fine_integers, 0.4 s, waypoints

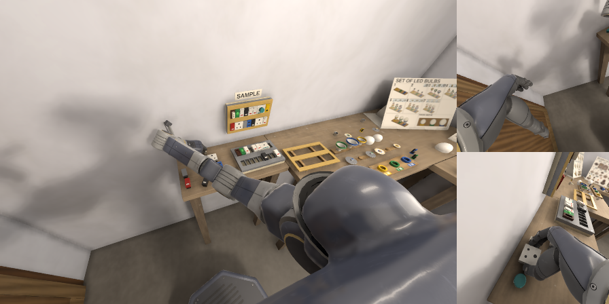R 663 -224 25, 35 -8 -93, -23 -97 0, 40, tips 15 20 124, 24 75 125, 6 75 125, -10 41 63, -21 39 57. L 390 323 314, 0 0 -100, -100 0 0, 96, tips 15 12 123, 21 -106 124, 4 -106 125, -13 -107 122, -28 -104 102. Base. Head -35 45. Camera 101 -45 587, 58 -41 -70, -57 -82 0
66287,-22380,2493,30254,-3537,5619,4028,1528,1951,12395,2364,7481,12538,606,7476,12515,-960,4060,6338,-2084,3898,5700,38959,32256,31409,22188,-22188,-11,9600,1508,1204,12307,2107,-10567,12423,400,-10621,12530,-1251,-10689,12154,-2811,-10438,10221,0,0,0,-6038,7780

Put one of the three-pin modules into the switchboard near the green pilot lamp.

66243,-22389,2770,30253,-3537,5621,2550,1612,3656,12106,2286,6527,12432,598,6649,12311,-959,4065,5939,-2081,3973,5358,38967,32262,31404,22198,-22200,-21,9600,1508,1204,12307,2107,-10567,12423,400,-10621,12530,-1251,-10690,12154,-2811,-10438,10221,-4,0,1,-6034,7780
